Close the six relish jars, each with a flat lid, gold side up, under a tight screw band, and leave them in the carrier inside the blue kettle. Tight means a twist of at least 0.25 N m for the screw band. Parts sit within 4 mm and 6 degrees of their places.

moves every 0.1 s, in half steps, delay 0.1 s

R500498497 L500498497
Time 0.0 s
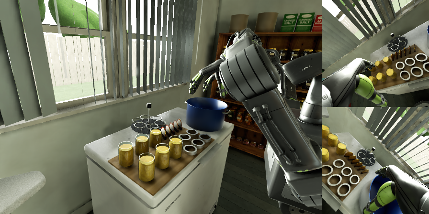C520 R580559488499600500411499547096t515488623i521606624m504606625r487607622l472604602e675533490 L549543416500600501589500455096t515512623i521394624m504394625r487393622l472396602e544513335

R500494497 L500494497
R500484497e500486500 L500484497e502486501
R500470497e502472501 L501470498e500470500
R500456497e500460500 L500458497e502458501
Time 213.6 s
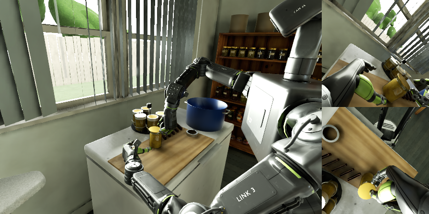C520 R505599447442565549547576456017t515531624i524563626m506563625r490540566l479540559e558526490 L480615427545521587589500454089t515506624i520405627m504400625r488400622l473402606e528596317

R543500509491498489500t500484500i500515500m500515500e529502521
R559506535485496479500t500495500i500505500m500504500
R570512560480494473500t500486500i500513500m500513500
R578518576475494467500t500497500i500502500m500502500
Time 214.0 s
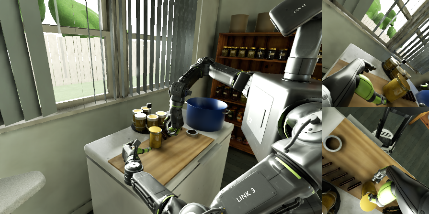C520 R518601453450577540559564451038t515520625i524573626m506573625r490540566l479540559e570527498 L480615427545521587589500454089t515506624i520405627m504400625r488400622l473402606e528596317

R582522581474494464500t500485500i500514500m500515500
R579524582475494462500t500481500i500519500m500519500
R577524581475494462500
R577524581474494464500 L501498498
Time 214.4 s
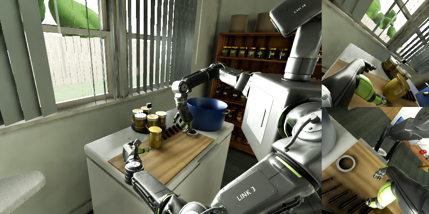C520 R534606469469592523574539444072t515504625i524591626m506590626r490540566l479540559e587533504 L480615428545521587589500454089t515506624i520405627m504400625r488400622l473402606e528596317

R579524582476494465500 L512498511500508500500
R574524578477494466500e528512503 L524498525500514500500
R559524562481494472500 L528496533500518500500
R541520542488496479500 L530498534500518500500
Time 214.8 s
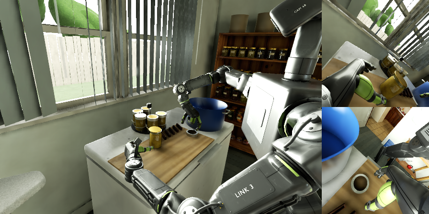C520 R551612485493600504582508444084t515497625i524596626m506596625r490540566l479540559e599537507 L483615431551521584585500448089t515506624i520405627m504400625r488400622l473402606e528596320

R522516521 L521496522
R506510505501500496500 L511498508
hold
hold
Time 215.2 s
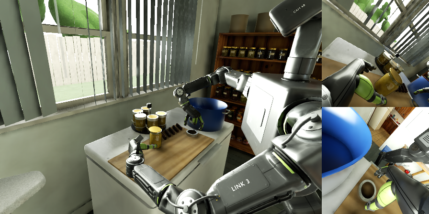C520 R555616490500600500583500445084t515497625i524596626m506596625r490540566l479540559e599538507 L487615436556521580582500443089t515506624i520405627m504400625r488400622l473402606e527595325

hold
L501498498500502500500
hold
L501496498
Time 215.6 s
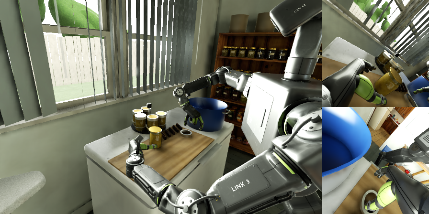C520 R555616490500600500583500445084t515497625i524596626m506596625r490540566l479540559e599538507 L487616436557521580582500442089t515506624i520405627m504400625r488400622l473402606e527595326

hold
hold
R479494492500504500500
R453490486500510500500
R439492483500512500500
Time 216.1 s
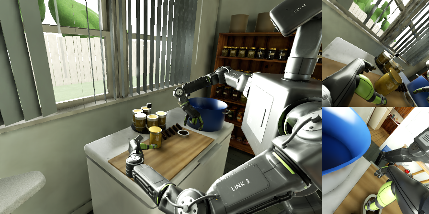C520 R551615489500600500582500443084t515497625i524596626m506596625r490540566l479540559e594538506 L487615436557521580582500442089t515506624i520405627m504400625r488400622l473402606e527595326

R440496484499514502500
R461502489
R488504496
R501502498502500501500
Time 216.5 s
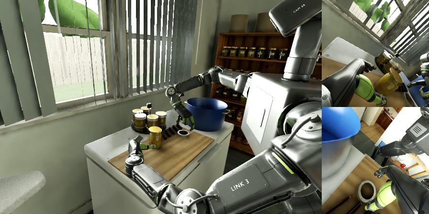C520 R541615486500600499577499437084t515497625i524596626m506596625r490540566l479540559e586538505 L487615436557521580582500442089t515506624i520405627m504400625r488400622l473402606e527595326

hold
hold
hold
hold
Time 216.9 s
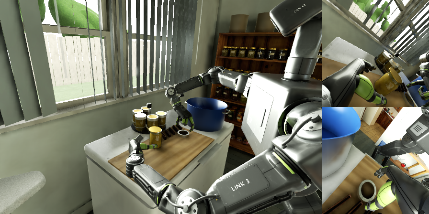C520 R541616486500600500577500437084t515497625i524596626m506596625r490540566l479540559e586538505 L487615436557521580582500442089t515506624i520405627m504400625r488400622l473402606e527595326

hold
R501506498 L512496511t500499500m500501500r500501500
R501518498t500499500i500501500e491498496 L520496527502500501500t500498500m500502500r500502500l499500500
R503528500500502500500t501504501i500499500m500497500r500500499 L531498542
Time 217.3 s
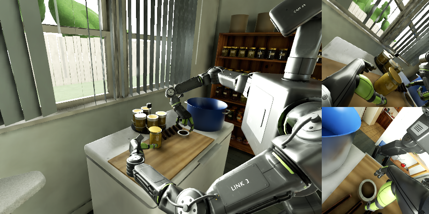C520 R541618486500600500577500437084t515497625i524596626m506596625r490540566l479540559e585538504 L489615439557520580582500442087t515505624i520405627m504401625r488401622l472402606e528595328

R501532498t500503500i500497500r499500500 L538500550t500496500m500504500r500504500l500501501
R501530498t501509501m500495500r500500499 L538502547
R501524498t500500499m500498500r500500501 L530504537t500496500i501502498m500504500r500504500l500501500
R504528498t499502500m500498500r501500500 L520504527t500491501i500496499r500502500
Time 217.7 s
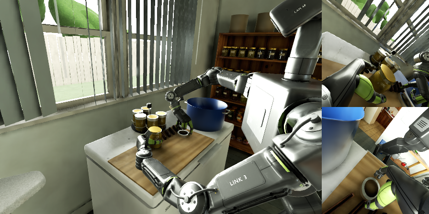C520 R541622486499600501577501436078t516500625i524594626m506592625r490540566l479540559e584540504 L495616448557520580582500442082t515501624i520405627m504405625r488404622l472404607e530596333

R503530500t499512501i499495501m500494500r500500498l500500499 L512502521t500495500i500495498m500505500r500505500
R502530504t499526500i499489500m500488499r500500497l500500497 L503504512t500488500i500507499m500512500r500512500l500511503
R502530504t500539497i499482500m500482497 Lt500490499i500509499m500512500r500512500l500518503e496496499
Rt500539496i499485499m500485497r500500497 L498502503t500489500i500509499m500512500r500512500
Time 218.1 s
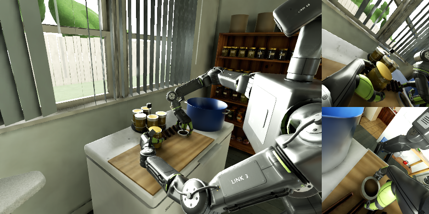C520 R540623486495600504576506436068t517501625i523586626m506584625r490540564l479540557e585540504 L498616451556520580582500442068t515492624i521407626m504412625r488413622l472410608e531597337

Rt500537495i499487499m500488498r500500497l501501498 Lt500502500i500509500m500498500r500499500l500505500
Rt499531497i499490499m500490499l501501498 Li500512500l500497500
Rm500489498r500500497l500501498 Li500512500l500497500
Rt499531496l500500498 Lt500490500i500502500m500504500r500501500
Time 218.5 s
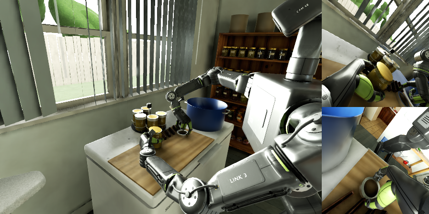C520 R540623486495600504577506436063t518504625i523582626m506582625r490540561l479540555e585540504 L498617452556520580582501442065t516494624i521416626m504412625r488413622l472418609e530596337

Rt499532496i500491499m500488497r500501498l500500498 Lt501475498i500508499m500509499r500503500
Rr500501498l500501498 L500500500t502462493i499515498m500512498r500504500l500501500
R510528500t499523498i500496500m500492498 Lt502463492i499519497m500511498r500505500
R510516500t497505500i501502500m501500500r500499508l500498507 Lt502463492i499521497m501513498
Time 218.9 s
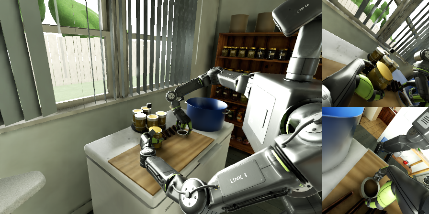C520 R540623486496600504577506436059t518507624i523580625m506582625r491541558l478541552e584540504 L498617452557521580582500442060t516490624i521415625m503414625r487414622l472418609e530596337

R506496499493496490500t497506500i501503500 Ll500501500
R494460488493486493500t497506500i501504500
R478422476495476494500t498505500i500502500r499500502e474474491 Lr500505500l500501500
R464398464498466496500t500501500e457458484
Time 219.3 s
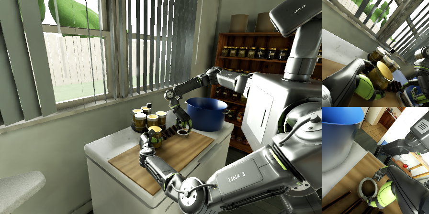C520 R539617485498600501581502441055t514512624i524583625m507582625r491540566l479539559e584539504 L498617452557521580582500442060t518491625i521416625m504416625r487416622l472419609e530596337

R455396457500460497500t501499500i500499500m499500500 Lt499462491m500511498l500501500
R445410453500458500500
R436430449500458500500
R425458440501456498500t500499500
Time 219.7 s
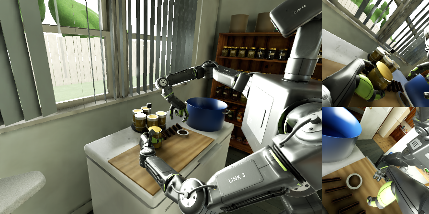C520 R526595475499600500596501472055t515512624i524582626m506582625r490540566l478539560e569529497 L498617452556521580582501442060t517490625i521416625m504415625r487415622l472419609e530596336

R414482431500456500500e396488429
R409496424500458500500e395496416
R411498425500458500500e404500408
R426502439502464501500e424510418 Lt499463491r501505499l500501500
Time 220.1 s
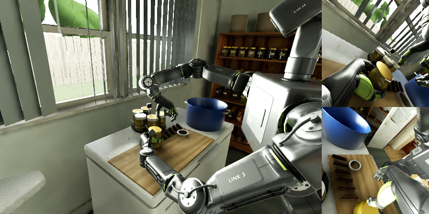C520 R508593461501600500600499500056t515512624i524582626m506582625r490540566l478539560e552528485 L498617452556521580582501442060t517490625i521416625m504415625r487416622l472419609e530596336

R446506456500474503500e447514437
R473508476499486502500
R491506491
R501504498
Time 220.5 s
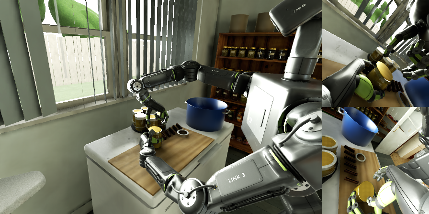C520 R498595453501600500599499517056t515511624i524582626m506582625r490540566l478539560e540530471 L498617452557521580582501442060t516491624i521416625m504415625r488416621l472420609e530596337

hold
hold
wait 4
R511498505502514501500t500497500i500503500m500503500
R523498516502530501500t500494500i500506500m500506500
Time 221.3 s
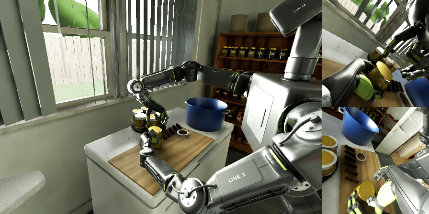C520 R499595453500600500599500516056t515511624i524582626m506582625r490540566l478539560e541530472 L498617452556521580582501442060t516491624i521417625m504415625r488416621l472420609e530596337

R539498528500550500500t500491500i500509500m500510500 Lt498463492i500519498l501501500
R552498538500566500500t500495500i500505500m500505500e555502564
R557498544500574500500t500491500i500508500m500509500e570496570
R557496544500578500500t500494500m500505500e580498570
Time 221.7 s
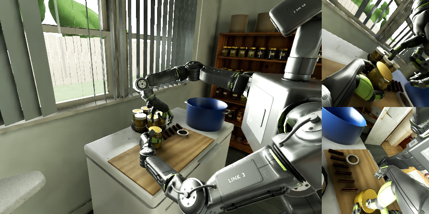C520 R507596460499600501597501475071t515504624i524590626m506590625r490540566l478539560e553530485 L498617452556520580582500442060t516491624i521417625m504415625r488416621l473419609e530596336

R557496544498578499500t500494500i500505500m500505500e587506568
R557498541497576500500e593508563
R555498543499576502500e605504556
R555500543500576500500
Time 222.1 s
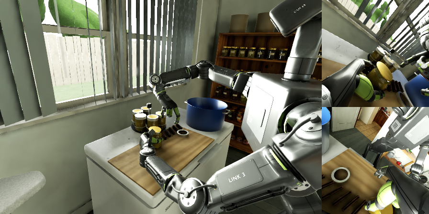C520 R519596471499600500566501425084t515497624i524596626m506596625r490540566l478539560e574531500 L498617452556521580582500442060t516491624i521417625m504415625r488416621l473419609e530596336

R553510539500576500500
R549524535500576500500
R542536531498576499500
R539546528498576499500
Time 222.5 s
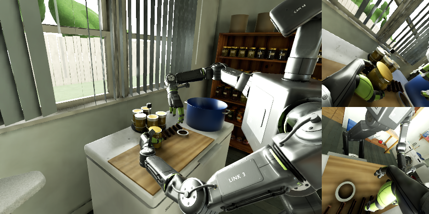C520 R529599479499600501521501402084t515497624i524596626m506596625r490540566l478539560e592534506 L498617452556521580582500442060t516491624i521417625m504415625r488415621l473419609e530596336

R539550528500576500500
R537548527500574500500
R529542521500560500500
R522536514500542500500
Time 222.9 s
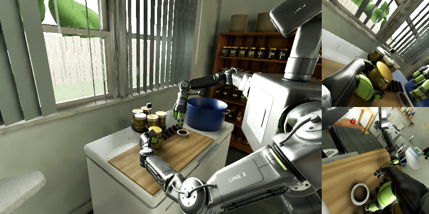C520 R538611486500600500459500409084t515497624i524596626m506596625r490540566l478539560e617541507 L498617452556521580582500442060t516491624i521417625m504415625r488415621l473419609e530596336

R511524505502522501500
R504512501
hold
hold
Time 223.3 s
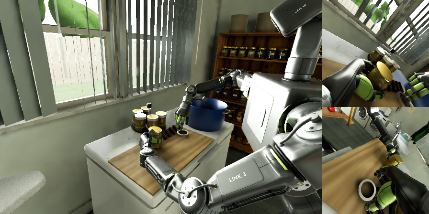C520 R540616488500600501446501416084t515497624i524596626m506596625r490540566l478539560e620542506 L498617452556521580582500442060t516491624i521417625m504415625r488415621l473419609e530596336

hold
Lt500462492r500505500l499501500
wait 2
R500512497t500501500
R501528496499500502500
R502538497t500506501i500498500m500497500r500501499
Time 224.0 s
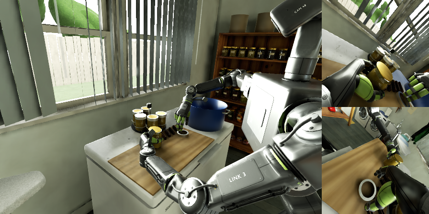C520 R540618487500600501446500416084t515497624i524596626m506596625r490540566l478539560e619542506 L498617452556521580582500442060t516491624i521417625m504415625r488415621l472419609e530596336

R502540497t500504500i500496500r500501500
R502532497500500500500t500509501m500495500r500501499l500500499
R501520496t500501499i500497499m500495500r500500501l501500500
R500510497t500506500i500494500m500493500
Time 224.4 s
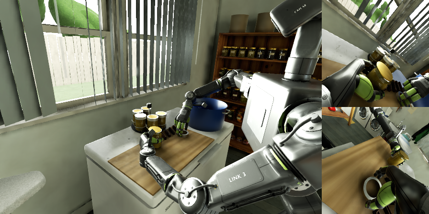C520 R540625487500600500446500416075t515502625i524593626m506593625r490540566l478539559e616542507 L498617452556521580582500442060t516491624i521417625m504415625r488415621l472419609e530596336

Rt501509500r500500499l501500499
Rt500503500i500495500m500496500r501500500l500501500
Rt500505500
Rt501519499i499490500m500490499r500500498l500501499 Li499519498l501502500
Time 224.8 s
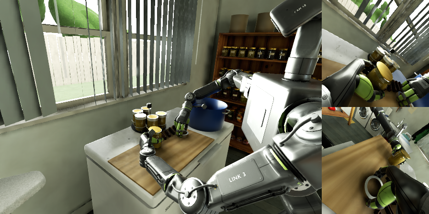C520 R540627487499600500446500416068t515506625i524588625m506588625r490540565l479539559e615542507 L498617452556521580582500442060t516491624i521417625m504415625r488415621l472419609e530596336

Rt502534495i499484499m500484497l500500497
R501496498t502537494i498482499m500483497r499500497
R500482497500498500500t502538493i498480498m500481496r500500497l501500498
R496460495500492500500r500500497l501501498
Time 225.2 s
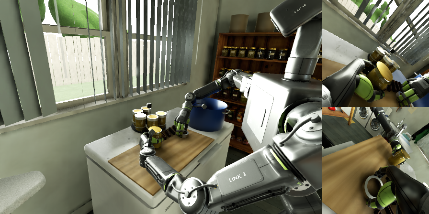C520 R540627487500600500446500416065t515507625i524587625m506587625r490540563l479540557e615542507 L498617452556521580582500442060t516491624i521417625m504415625r488415621l473420609e530596336

R486434485500472500500r500500497l501501498
R475412477500448500500t503535494i499481499r500500497l500500498
R462402467500426500500t503534494i499482499m500482497l500500498
R454402462501412498500t502533495m500483497r500501497l500500498e388468498
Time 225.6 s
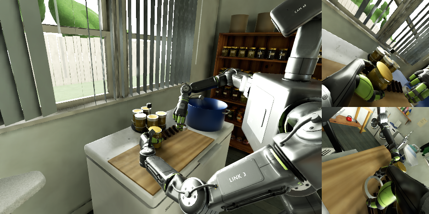C520 R536611484499600500472499404065t515507625i524587625m506587625r490540560l479540554e612541507 L498617452556521580582500442060t516491624i521417625m504415625r488415621l473420609e530596336

R444412454501406498500t502532495i498483499l500501498e366460487
R437430447501406498500t502531495m500484497l500501498e355462472
R427458437501406498500r500501499e345472452
R416480429500406500500e334484429
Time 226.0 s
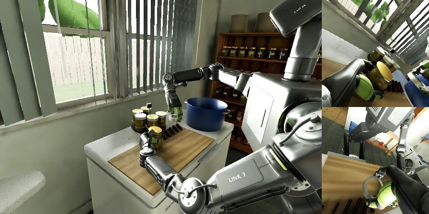C520 R521594472500600500549500413065t515507625i524587625m506587625r490541557l478541551e577532501 L498617452556520580582500442060t516491624i521417625m504415625r488415621l473420609e530596336

R411496425500406500500e341496409
R412500427500410500500r499501499e359502395
R427502434500424500500e391504399
R445504450502440501500t502530496i499484499r499501499
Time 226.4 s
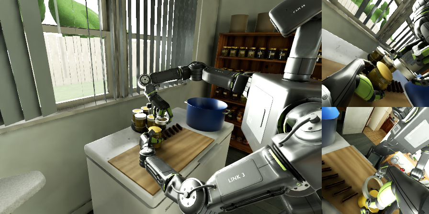C520 R504594458501600499589499455065t515507625i524587625m506587625r490542556l478541551e552532486 L498617452557520580582500442060t516491624i521417625m504415625r488415621l473420609e530596336

R470506473502466501500
R493508490502488501500m500485498
R501504498i498484499
hold
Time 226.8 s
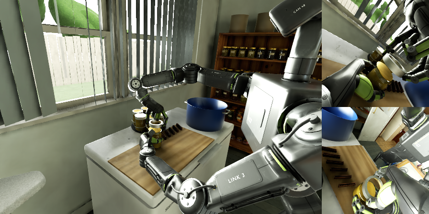C520 R498596454501600500597499476065t515507625i524587625m506587625r489543556l478541551e542533474 L498617452556520580582500442060t516491624i521417625m504415625r488415621l473420609e530596336

hold
hold
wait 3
R498508499
R496516499499500502500
